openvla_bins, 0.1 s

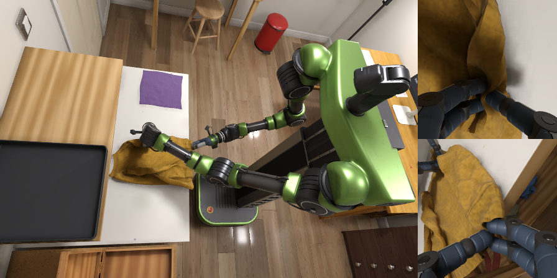R -89 43 1344, -92 32 24, 19 -18 97, 0, tips 0 -4 137, 12 8 141, -12 8 141. L -324 15 1273, -31 42 85, -5 -90 42, 0, tips 0 6 141, 12 -8 144, -12 -7 144. Base. Camera 2041, 25 -39 -89

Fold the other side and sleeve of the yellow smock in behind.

128 128 128 128 128 128 0 128 125 130 128 130 129 128 129 130 128 128 128 128 128 128 1 128 128 128 128 128 128 128 128 128 128 128 128
